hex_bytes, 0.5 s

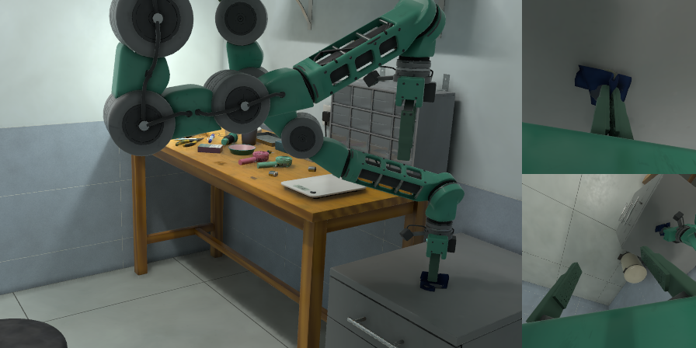R 290 241 1125, 0 100 0, 28 0 96, 104. L 461 651 1396, -1 100 0, 28 0 96, 3. Base. Camera 1254, 1 26 97, 100 -3 0

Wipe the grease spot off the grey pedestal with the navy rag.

80080080080080080000084D73F864800800800FFF800800800
